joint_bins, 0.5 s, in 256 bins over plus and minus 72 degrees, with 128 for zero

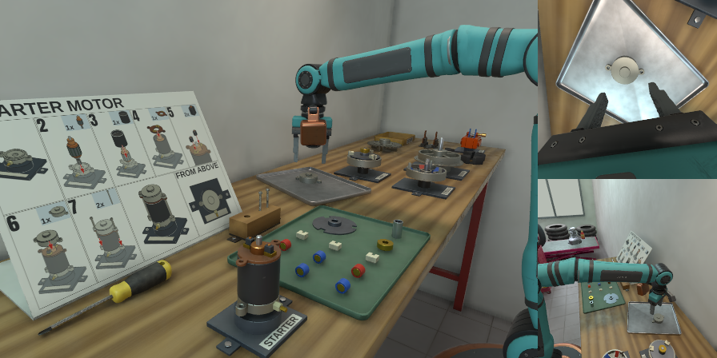R joints 20 4 98 0 79 -126, 655 -218 81, 0 1 -100, -96 -26 0, 70. Camera 387 825 339, 34 -90 -29, -93 -36 3

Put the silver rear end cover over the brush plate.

129 129 129 128 127 129 162
